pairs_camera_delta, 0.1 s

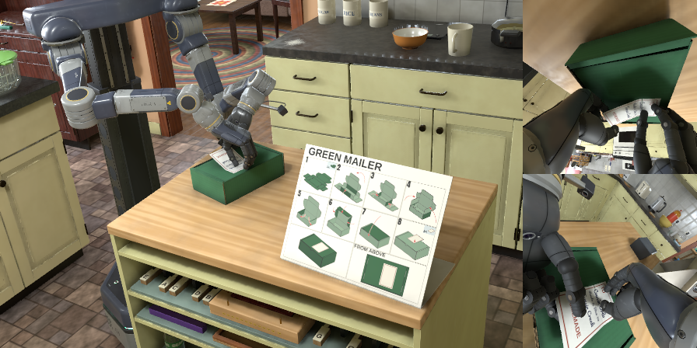R -58 -35 1811, 10 88 46, 99 -4 -15, 15, tips 15 32 124, 21 62 125, 5 62 125, -12 63 121, -27 65 109. L -107 -77 1861, -49 56 -67, 18 -69 -70, 5, tips 15 -33 124, 15 -64 126, 6 -43 73, -10 -41 64, -21 -39 59. Base. Camera 885, -9 -88 -46

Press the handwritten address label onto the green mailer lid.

R: position x=-1 y=+4 z=+2 rotation rx=+0.1 ry=-0.2 rz=+0.4 grip=+3 thumb thumb_x=+0 thumb_y=-1 thumb_z=+0 index index_x=+1 index_y=+3 index_z=+1 middle middle_x=+0 middle_y=+1 middle_z=+1 ring ring_x=+0 ring_y=+0 ring_z=+0 little little_x=+0 little_y=+0 little_z=+0 | L: position x=-2 y=+0 z=+1 grip=-1 thumb thumb_x=+0 thumb_y=+0 thumb_z=+0 index index_x=+0 index_y=+1 index_z=+0 middle middle_x=+0 middle_y=+0 middle_z=+0 ring ring_x=+0 ring_y=+0 ring_z=+2 little little_x=+0 little_y=+0 little_z=+0 | base forward=+0 left=+0 turn_left=+0.0
